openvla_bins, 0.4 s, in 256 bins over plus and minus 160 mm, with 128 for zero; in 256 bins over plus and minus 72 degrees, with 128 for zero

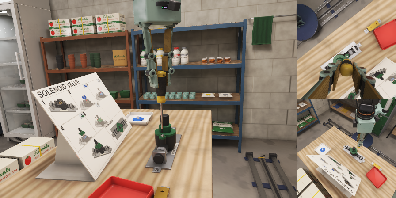R 36 -63 679, 6 97 23, -87 16 -46, 31. Camera 362, -6 -97 -23

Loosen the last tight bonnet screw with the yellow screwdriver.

129 128 127 132 189 143 32
